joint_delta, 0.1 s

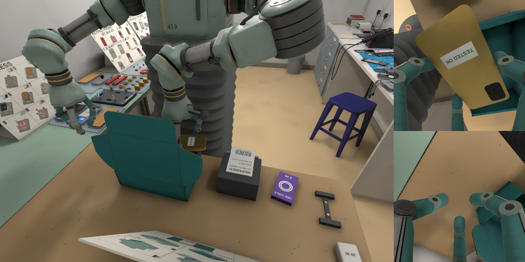R joints 54 48 -56 119 120 -134 10, 424 -252 176, 1 0 -100, -17 99 0, 36, tips 0 -26 146, 22 13 147, -22 13 146. L joints 89 19 -114 122 103 -85 -38, 354 60 134, -3 3 -100, 97 23 -2, 83, tips 0 59 146, 37 -26 147, -37 -26 147. Torso joints 485. Base. Camera 826 277 555, -75 -26 -61, -30 95 -4

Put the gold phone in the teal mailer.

R499500501500500500500501t500500500i500500500m500500500 L471437532390502500354485t500494500i501503500m499503500 B500500500
